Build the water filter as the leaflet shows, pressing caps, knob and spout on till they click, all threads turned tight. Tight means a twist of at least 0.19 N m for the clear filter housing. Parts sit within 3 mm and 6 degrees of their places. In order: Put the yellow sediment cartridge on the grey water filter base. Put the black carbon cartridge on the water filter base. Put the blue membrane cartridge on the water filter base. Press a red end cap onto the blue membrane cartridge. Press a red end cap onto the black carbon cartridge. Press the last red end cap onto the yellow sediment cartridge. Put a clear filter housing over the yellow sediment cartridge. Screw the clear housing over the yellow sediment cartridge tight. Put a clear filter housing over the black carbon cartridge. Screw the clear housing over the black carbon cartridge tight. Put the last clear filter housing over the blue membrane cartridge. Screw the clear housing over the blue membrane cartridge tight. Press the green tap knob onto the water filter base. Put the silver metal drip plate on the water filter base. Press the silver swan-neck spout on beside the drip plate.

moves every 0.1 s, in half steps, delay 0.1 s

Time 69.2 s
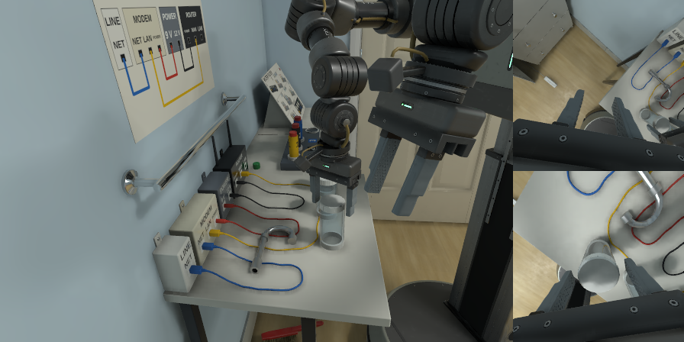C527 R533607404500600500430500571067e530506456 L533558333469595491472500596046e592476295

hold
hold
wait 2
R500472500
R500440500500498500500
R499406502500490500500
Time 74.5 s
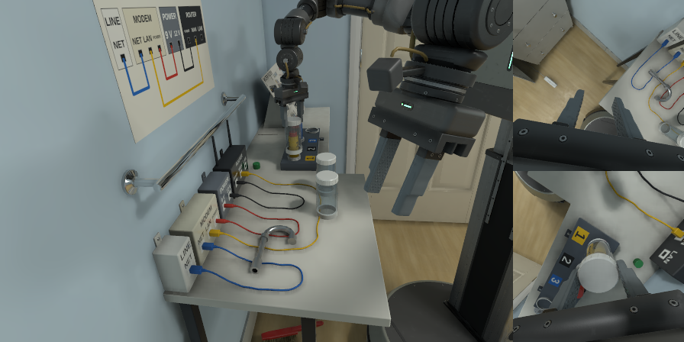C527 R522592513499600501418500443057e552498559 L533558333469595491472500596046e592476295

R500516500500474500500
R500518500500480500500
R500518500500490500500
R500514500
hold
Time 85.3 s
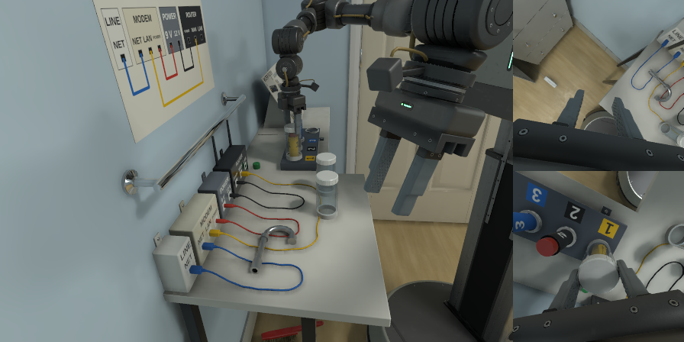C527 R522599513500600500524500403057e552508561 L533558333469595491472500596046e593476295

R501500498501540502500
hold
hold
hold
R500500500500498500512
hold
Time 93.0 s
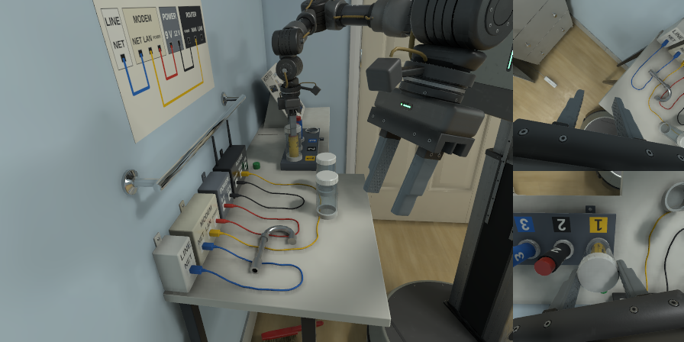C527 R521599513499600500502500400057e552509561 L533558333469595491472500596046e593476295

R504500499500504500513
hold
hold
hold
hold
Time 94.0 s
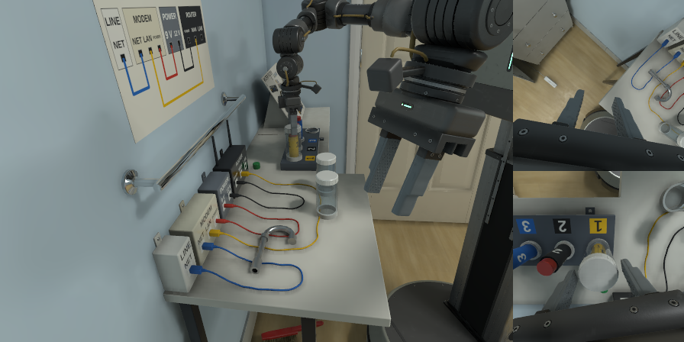C527 R522595513499600500504500400070e553505561 L533558333469595491472500596046e593476295

R504404480500420500503e506422487
R507416456500400500500e492430470
R512442433502396499500
R514474419502394499500
R514492412500392500500
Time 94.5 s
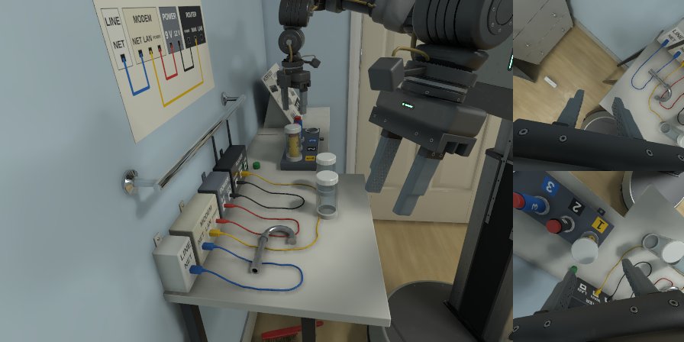C527 R524577501499600500574501433073e549491553 L534558333469595491472500596046e592476295

R514508414500394500500e454486438
R512514418500396500500e453488429
R514518421501394498503e454492432
R514518421501394498500e456498430
R514520421498394499500e460502425
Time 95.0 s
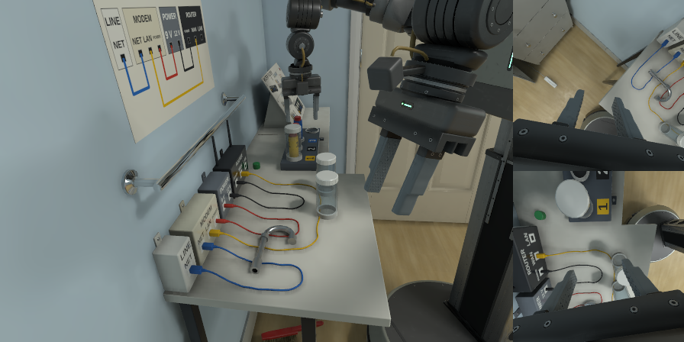C527 R527581481500600500599500517076e538488536 L533558333469595491472500596046e592476295

R513520422498396499500
R513518422500396500500
R514518421500394500500
R513518416500392500500e470504414
R513520416500394500503e475504411
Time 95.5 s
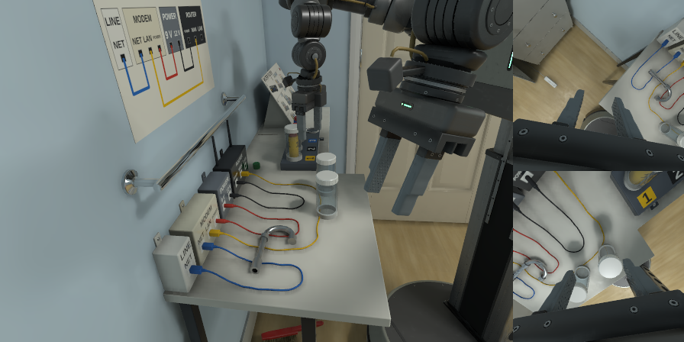C527 R531586462500600500547500588076e529490516 L533558333469595491472500596046e592476295

R514522414499396502500e478506408
R515526408498394499504e481512404
R516530407500394500500e485516399
R515536408500400500500e489524398
R513540431500426500500e492530422
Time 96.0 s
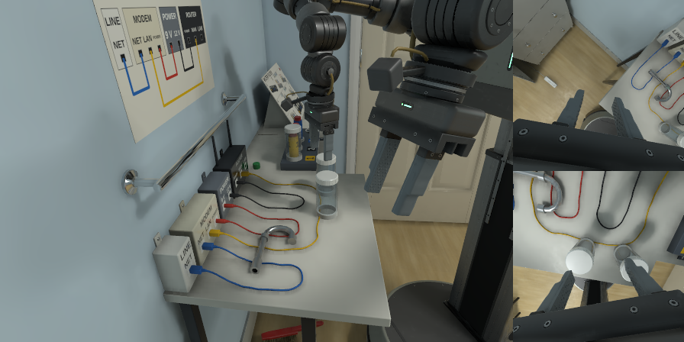C527 R535592440500600501462500593080e525493492 L533558333469595491472500596046e592476295

R506540458498452499500e496528453
R503528484498478501500
hold
hold
R501500502500500500500
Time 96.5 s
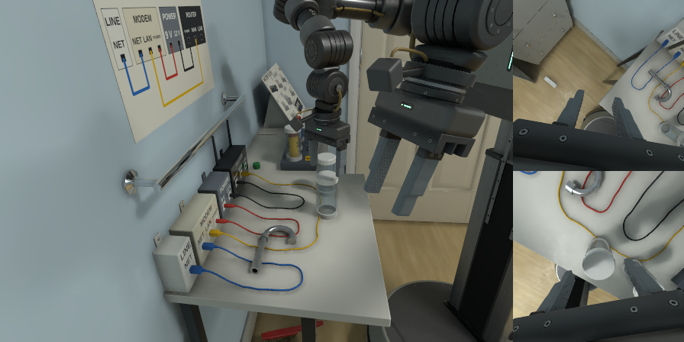C527 R536598434500600500443500582080e525497485 L533558333469595491472500596046e592476295

hold
R500500500
R500510500
R502528501
R504544501
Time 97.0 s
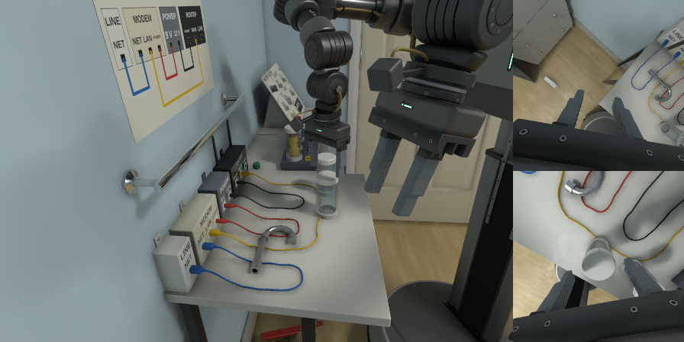C527 R536600434500600500443500582080e524499485 L533558333469595491472500596046e592476295

R502546501
R500534500
hold
hold
hold
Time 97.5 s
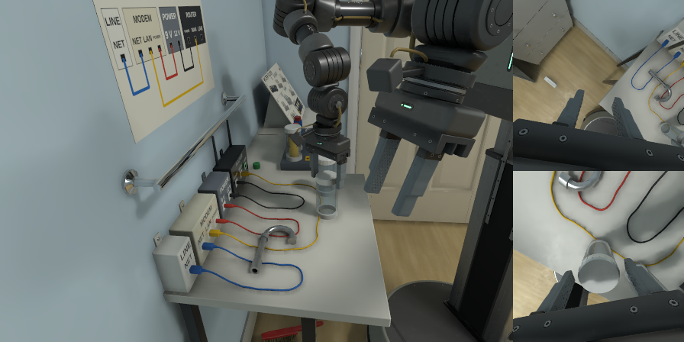C527 R536607434500600500443500582080e523504484 L533558333469595491472500596046e592476295

R500500500500500500473
hold
hold
hold
hold
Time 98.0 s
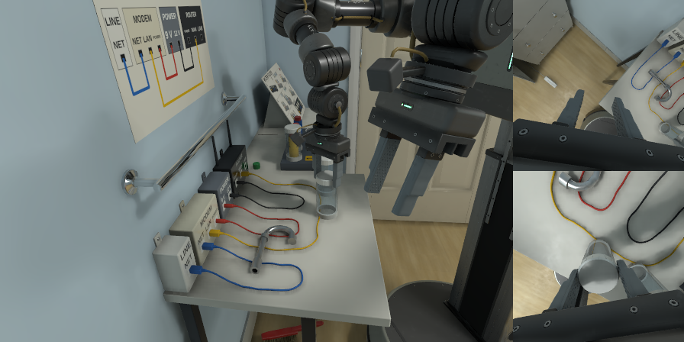C527 R536607434500600500443500582057e523504484 L533558333469595491472500596046e592476295

hold
R502500501500500500495
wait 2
R499474502
R499444502
R499410502500492500500
R501392504500482500500e519412518
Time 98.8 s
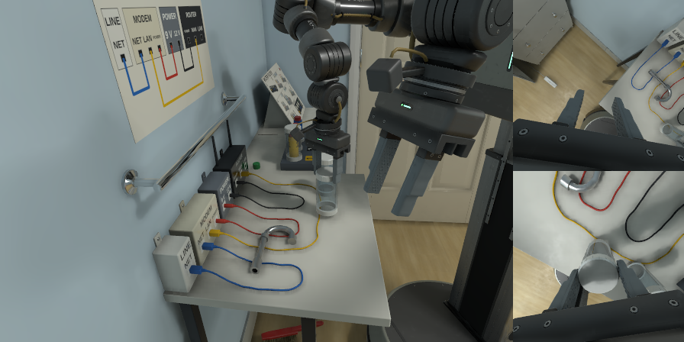C527 R536600434500600500443500582057e524497486 L533558333469595491472500596046e592476295

R499384516500472500500e526404533
R498388533500468500500e531406549
R497404558501466498500e530426572
R494420582502466499500e531442591
R490444601502464499500e531462605
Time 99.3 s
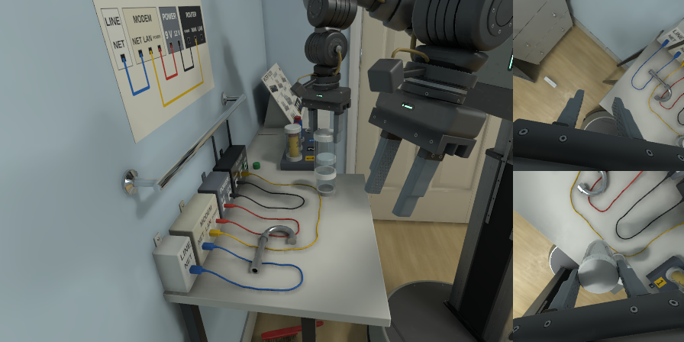C527 R535574442500600500424500565057e531477500 L533558333469595491472500596046e592476295

R491464612500462500500e534476615
R490480616500462500500
R492486617500460500500
R489488618502460501500
R491488619502460501500
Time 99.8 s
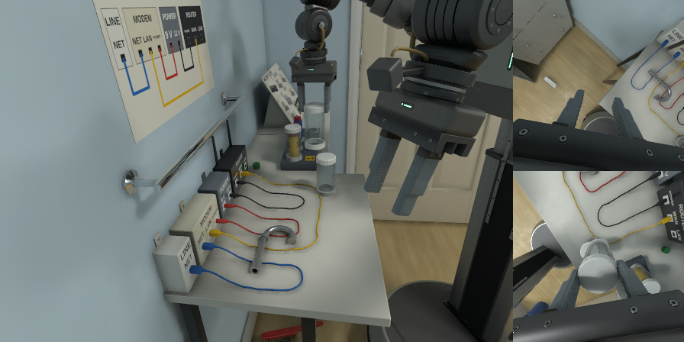C527 R533567470500600500407500537057e540475530 L533558333469595491472500596046e592476295

R490488616502460501500e558510603
R492488617502460499500e562514598
R490488616502460499500e565518595
R489488618502462501500e568524587
R489488618502462501500e572514578
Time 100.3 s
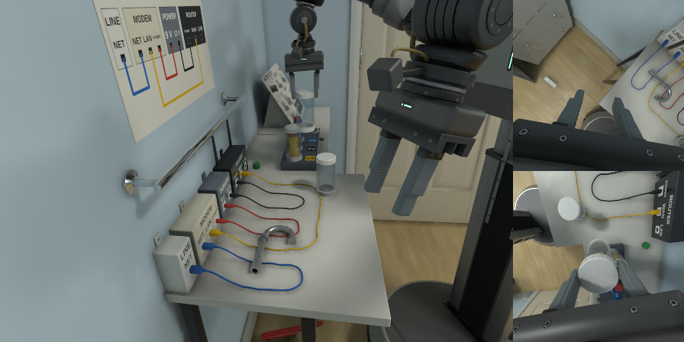C527 R530564498500600500400500504057e556480554 L533558333469595491472500596046e593476295

R489490618502464501500e571516570
R489494618502466501500e565526562
R490502614502468501500e558534555
R491518598502472501500e544536542
R493534571502480501500e527532529
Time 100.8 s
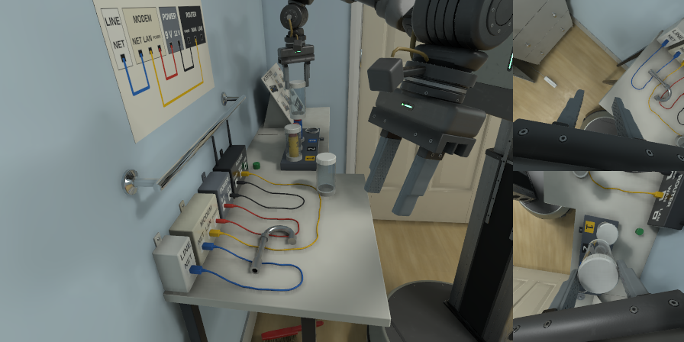C527 R528563527500600500403500475057e571487570 L533558333469595491472500596046e593476295

R494550540502488501500
R495560515502494501500
R498566501
R501568498
R500566500
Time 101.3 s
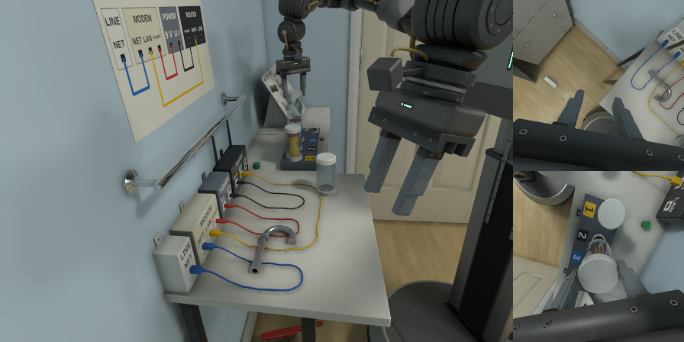C527 R527577534500600501405500467057e571494572 L533558333469595491472500596046e592476295

R500566500
R500560500e489532501
R500550500e491534502
R501530498e494524500
hold
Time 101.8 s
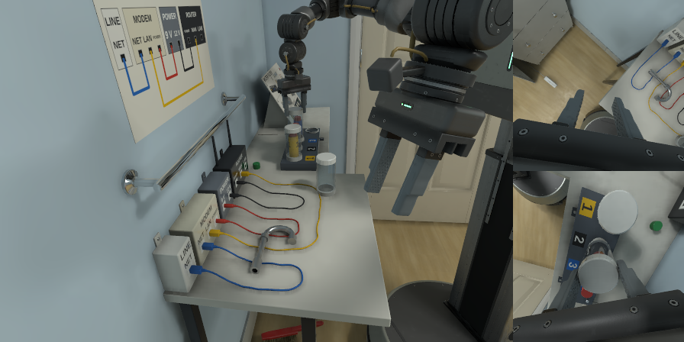C527 R527592534500600501405500468057e568501572 L533558333469595491472500596046e592476295

hold
hold
hold
R500502500500492500500
R500508500500484500500e499512502
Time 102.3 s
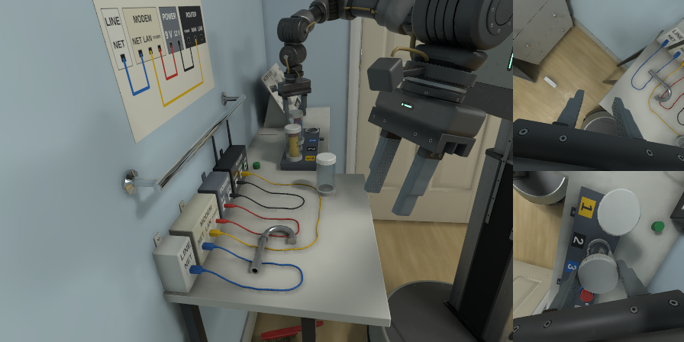C527 R527592534499600501405500467057e568501572 L533558333469595491472500596046e592476295

R500512500500478500500e501518504
R500516500500476500500
R500518500498480499500
R498518499
R500512500500496500500
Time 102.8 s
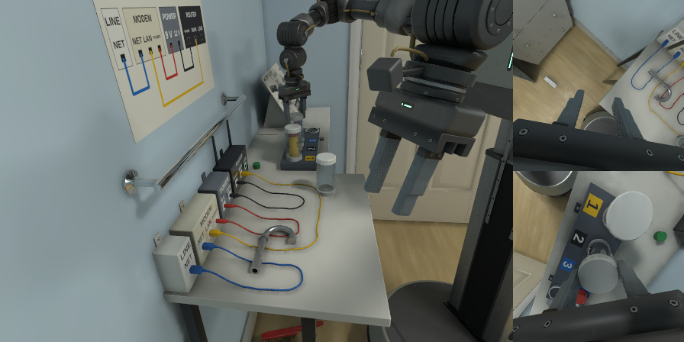C527 R527596534500600500412500452057e567505572 L533558333469595491472500596046e592476295

hold
hold
R502504499500532500500
R502504499500566500500
R502504499500596500500
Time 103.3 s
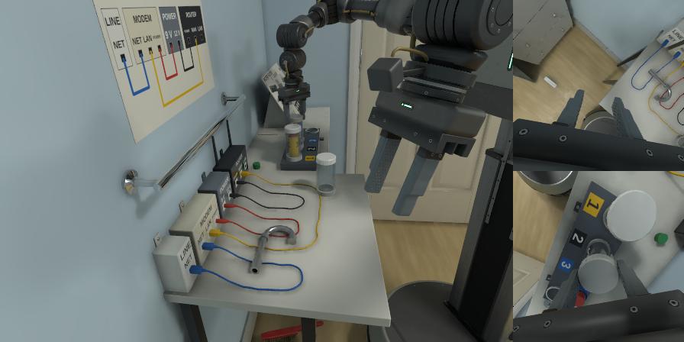C527 R526597534500600501408500462057e567505572 L533558333469595491472500596046e592476295

R502504499498612499500
R502504499498620501500e502504501
R502504499499624502500
R502504499500624500500
R502504499499624502500
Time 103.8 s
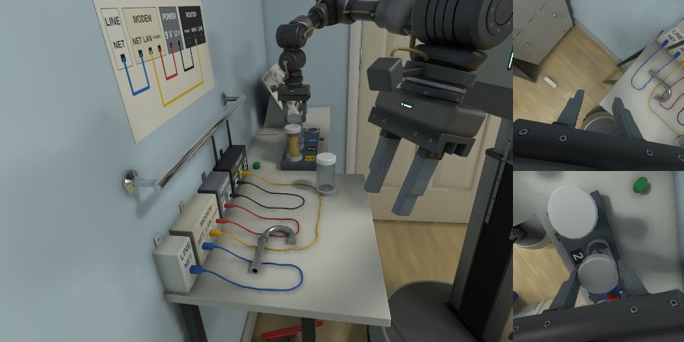C527 R526597534500600500415500552057e567506572 L533558333469595491472500596046e592476295

R502504499499624502500e502502501
R502504499499622502500
R502504499500622500500
R502504499500622500500
R502504499500624500500e498502499
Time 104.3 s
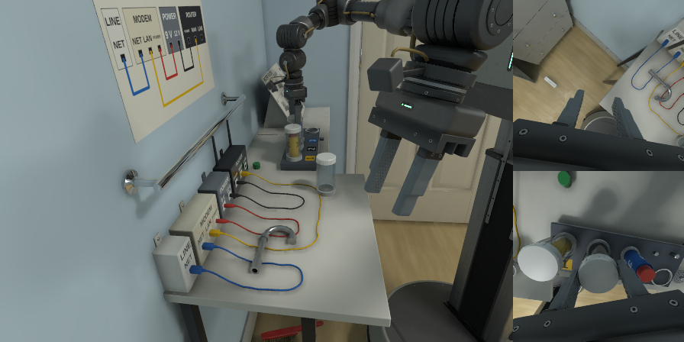C527 R526597534499600500502500600057e568507573 L533558333469595491472500596046e592476295

R502504499500622500500
R502502499500624500500
R502502499498624499500
R502502499498622501500e501502498
R503502497498622501500
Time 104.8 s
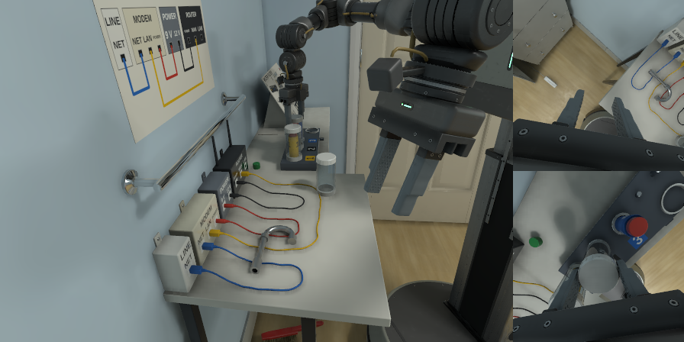C527 R526597534500600501586500550057e567508573 L533558333469595491472500596046e592476295

R502502499499624502500
R502502499499624502500
R501502498499624502500e503502503
R501502498499622502500
R501502498499626502500
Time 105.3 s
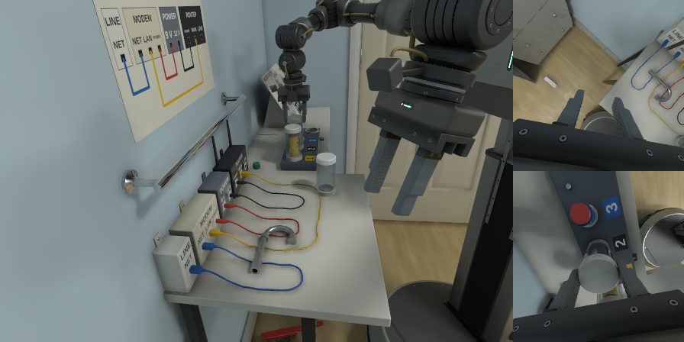C527 R526597534501600501588500452057e567508573 L533558333469595491472500596046e592476295

R501502498499624502500
R501502498499622502500e502500501
R501502498501620502500
R501502498501610502500
R501502498501590502500
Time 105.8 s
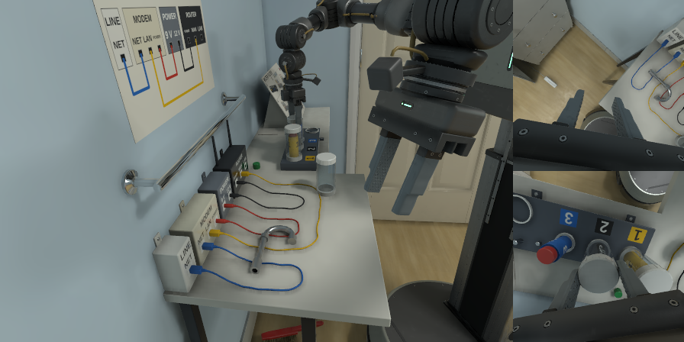C527 R526598534500600500505500400057e568509573 L533558333469595491472500596046e592476295

R501502498500554500500
R501502498500522500500
hold
hold
R501502498500500500512
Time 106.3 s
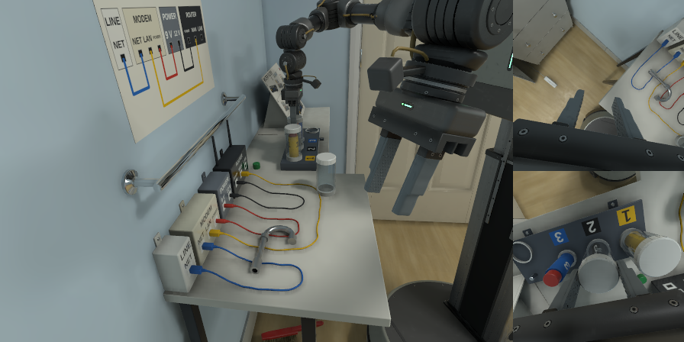C527 R526598534500600500473500404057e568510573 L533558333469595491472500596046e592476295

hold
hold
hold
R502500501500494500500
R502498501500470500500
R502498501500438500500
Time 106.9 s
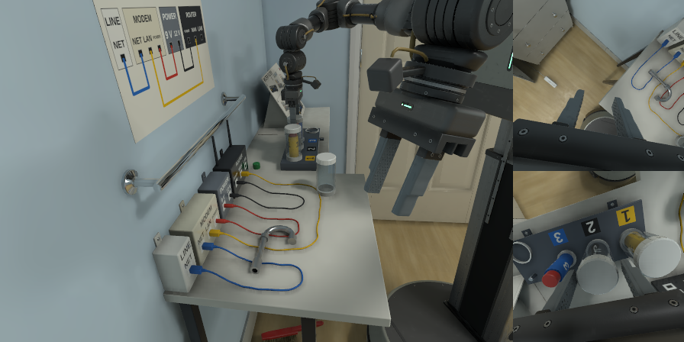C527 R527598534500600500475500403069e568510573 L533558333469595491472500596046e592476295

R500500500500408500500e495492494
R500500500502390501500
R498500499502382501500
R500500500500380500500
R500500500501380498500e498496499
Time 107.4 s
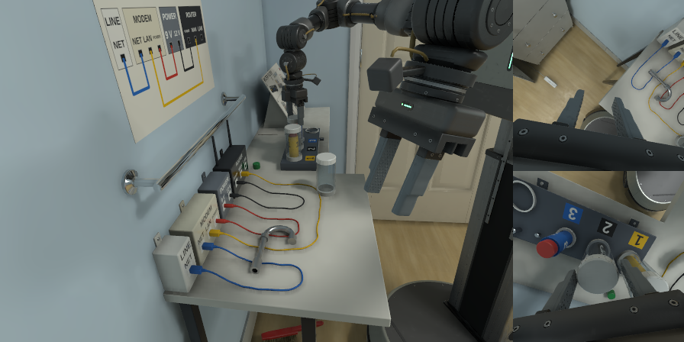C527 R526598534500600500556501417069e568509573 L533558333469595491472500596046e592476295

R502500501501380498500
R500500500500380500500
R500500500500380500500e499496498
R500500500500380500500
R500498500500380500500
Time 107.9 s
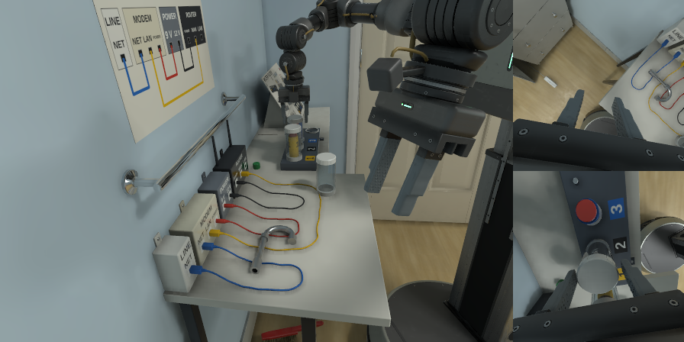C527 R526598534500600500600500504069e567508573 L533558333469595491472500596046e592476295

R500500500500380500500
R500500500502378501500e497494497
R500500500502378501500
R500498500500380500500
R501500498500380500500e499496498
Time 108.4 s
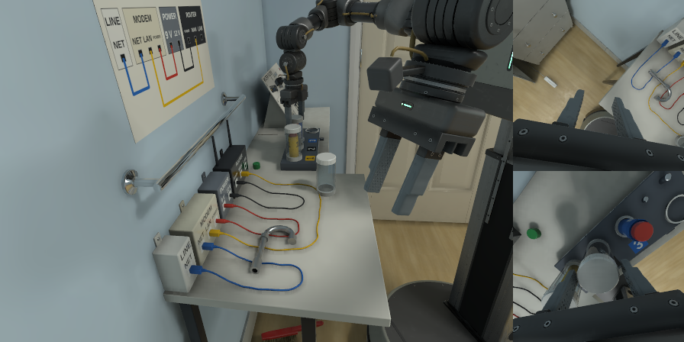C527 R526598534500600501549500587069e567507573 L533558333469595491472500596046e592476295

R502500501500380500500
R500500500500380500500
R500500500500380500500
R500500500500378500500e499494498
R500500500500380500500
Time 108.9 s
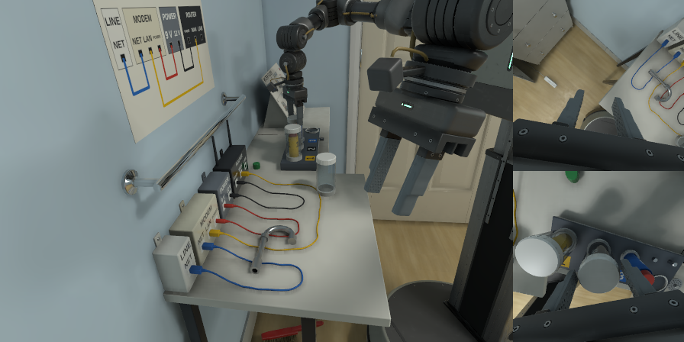C527 R526598534499600500451500587069e567507573 L533558333469595491472500596046e592476295

R500498500501378498500
R500498500500380500500
R500500500500378500500e500494500
R502500501500382500500
R500500500502394501500
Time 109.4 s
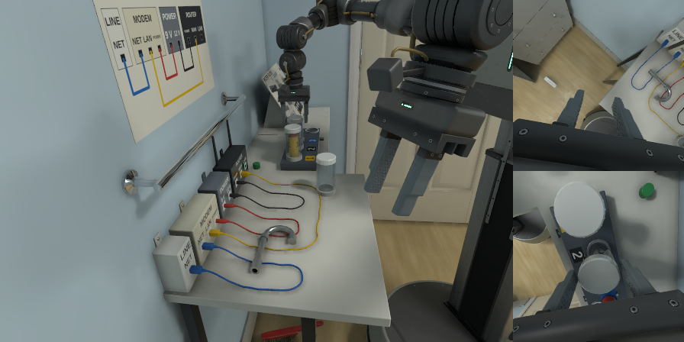C527 R527598534500600500400500504069e567505572 L533558333469595491472500596046e592476295

R500500500502414501500
R500500500500446500500
R500500500500476500483
R500500500
hold
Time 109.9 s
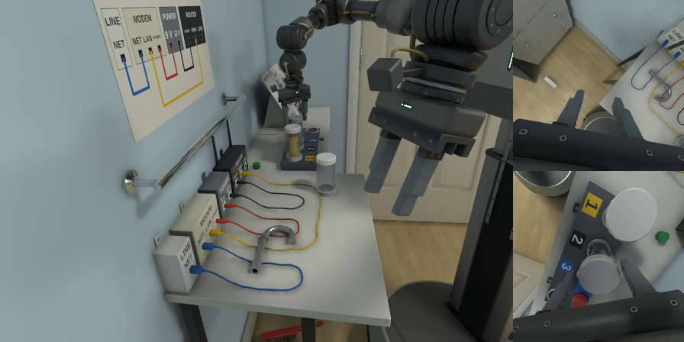C527 R526598534499600500411500454059e567506572 L533558333469595491472500596046e592476295

hold
R502498499500506500500
R502500499500534500500
R500500500500568500500e497494497
R502500501498600499500
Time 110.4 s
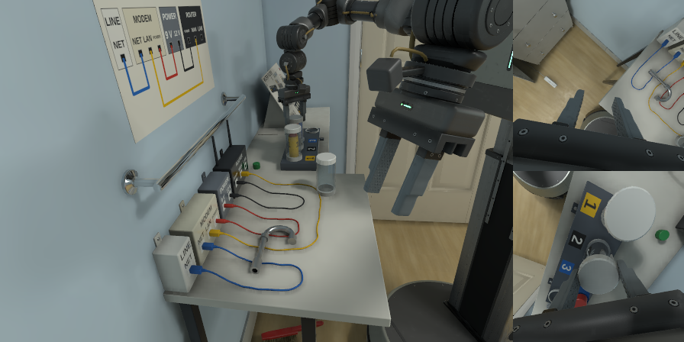C527 R526598534499600501406500466057e567506572 L533558333469595491472500596046e592476295

R502500499498620499500
R502500499498628499500
R502500499500630500500e498504499
R502500499500630500500
R502500499499630502500
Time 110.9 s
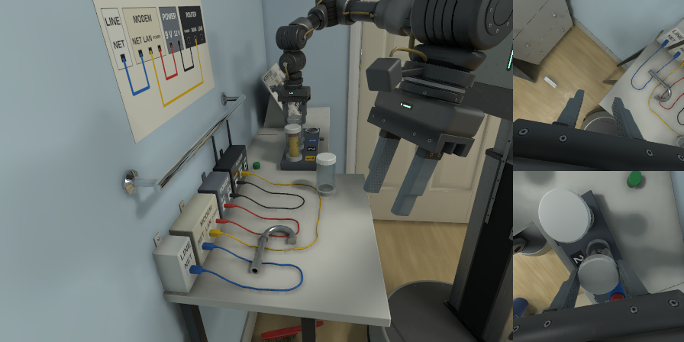C527 R526598534500600501422500563057e567506572 L533558333469595491472500596046e592476295

R502500499499628502500e502502501
R502500499499630502500
R502500499500630500500
R502500499500632500500
R502500499500630500500e501500502
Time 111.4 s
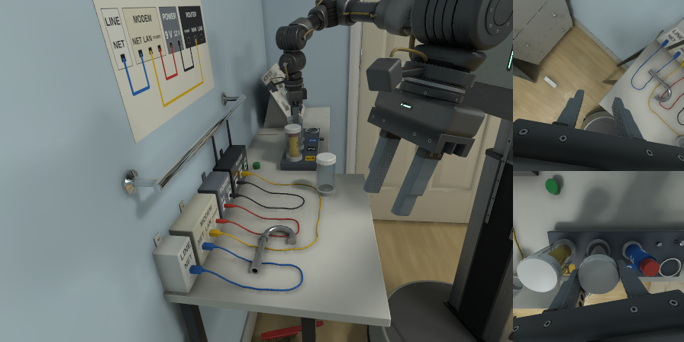C527 R526598534500600501520500598057e567508573 L533558333469595491472500596046e592476295

R502500499499630502500
R502500499499630502500
R503500497499632502500
R503500497498630501500e501500498
R503500497498630501500
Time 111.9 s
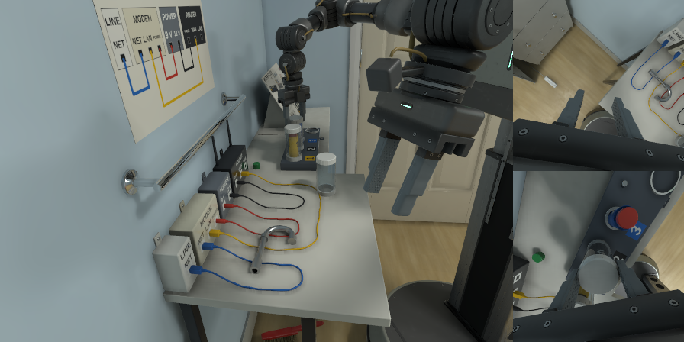C527 R526598534500600501597500526057e567508573 L533558333469595491472500596046e592476295

R501500496499628502500
R501500496499630502500
R501500498499630502500
R501500498499630502500e502502501
R501500498499630502500
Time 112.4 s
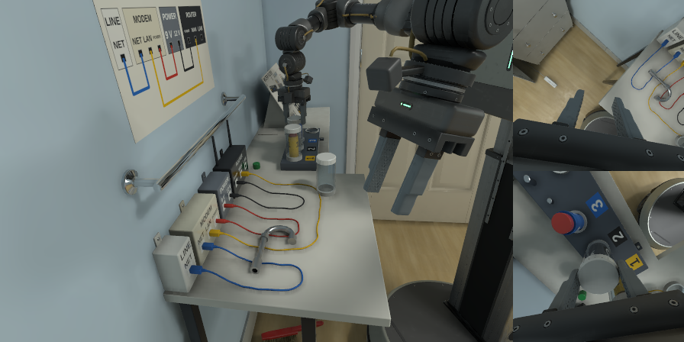C527 R526599534501600500567500426057e567509573 L533558333469595491472500596046e592476295

R501500498501628502500
R501500498501616502500
R501500498501594502500e503498503
R501500498501558502500
hold
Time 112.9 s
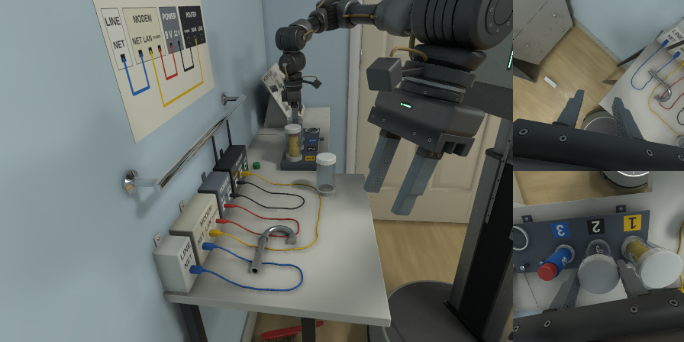C527 R526599534500600500480500402057e568509573 L533558333469595491472500596046e592476295

hold
hold
R501500498502500501512
hold
hold
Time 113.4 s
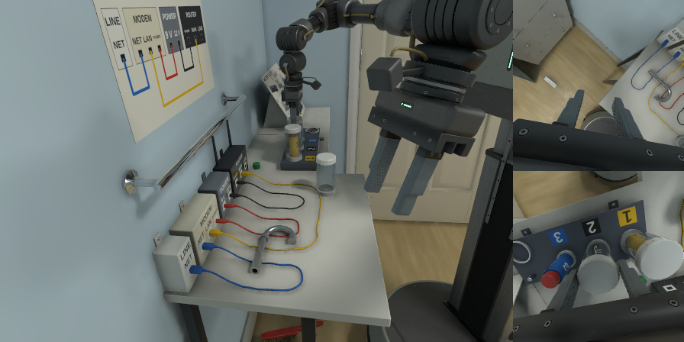C527 R527599534500600500474500403069e567509573 L533558333469595491472500596046e592476295

R500500500500498500500
R499500502500482500500
R499500502500452500500
R500498500500418500500
R500498500500394500500
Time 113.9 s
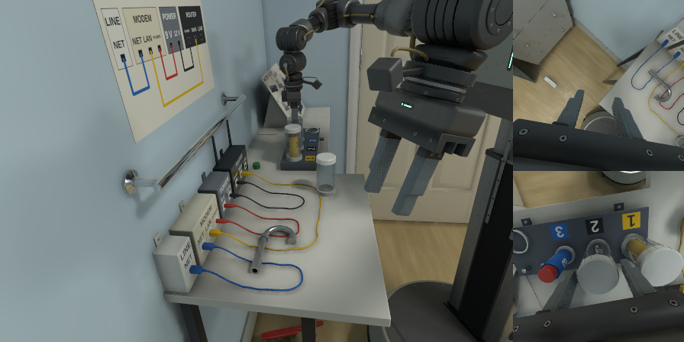C527 R526599534500600500503500400069e567510573 L533558333469595491472500596046e592476295

R500498500500380500500e499494498
R500500500500376500500
R500500500500374500500
R502500501502376501500
R502500501502374501500e495494494
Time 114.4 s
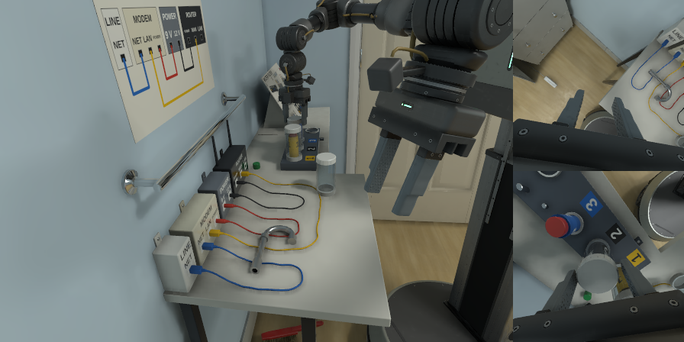C527 R526599534500600500587500451069e568509573 L533558333469595491472500596046e592476295

R500500500502374499500
R500500500501376498500
R500500500500376500500
R500500500500374500500e503496503
R500500500500374500500
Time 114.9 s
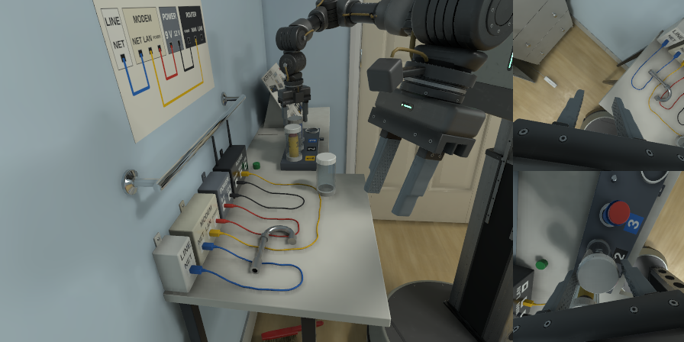C527 R527599534500600500585500552069e567508573 L533558333469595491472500596046e592476295

R500498500500374500500
R501500498500376500500e499494498
R500500500500376500500
R500500500500374500500
R502498501500374500500
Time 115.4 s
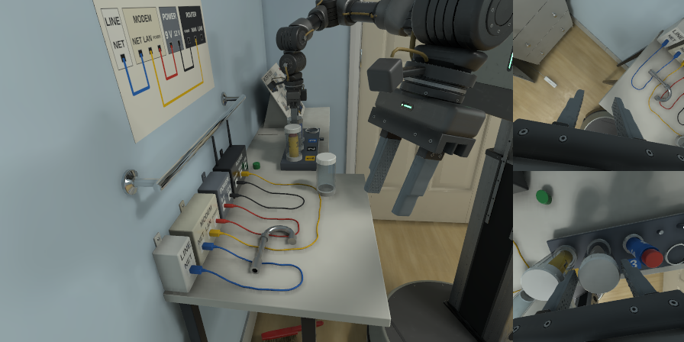C527 R526599534500600500495500600069e567507573 L533558333469595491472500596046e592476295

R502500501502376501500e500494500
R500500500502376501500
R500500500500376500500
R501500498501376498500
R500500500501374498500e497492497
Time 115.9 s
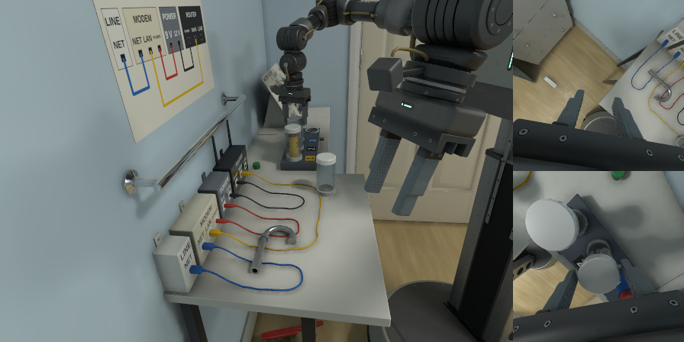C527 R527599534500600500411500545069e567507573 L533558333469595491472500596046e592476295

R500500500500382500500
R500498500500396500500e503506503
R502498501500426500500
R500500500500464500500
R500500500500490500483
